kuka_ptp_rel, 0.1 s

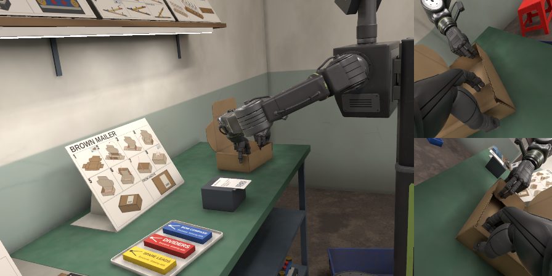R joints 70 41 -93 88 106 -47 -55, 499 -102 44, 1 0 -100, 3 100 0, 4, tips 12 28 104, 18 44 102, 4 44 101, -9 37 46, -19 35 43. L joints 65 44 -83 93 96 -50 -44, 498 105 62, 0 0 -100, -14 99 0, 62, tips 13 -4 104, 19 -80 104, 5 -78 105, -8 -35 52, -18 -34 47. Torso joints 739. Base. Camera -210 1387 517, 55 -80 -24, -83 -54 -9

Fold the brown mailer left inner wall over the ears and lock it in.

R: GRIP(0.1)
L: GRIP(74.4)
L: SET_thumb({thumb_x -0.2, thumb_y -1.1, thumb_z -0.3})
L: SET_index({index_x -0.2, index_y 6.2, index_z 0.5})
L: SET_middle({middle_x 0.1, middle_y -1.8, middle_z -0.8})
L: SET_ring({ring_x 0.0, ring_y 0.1, ring_z 1.4})
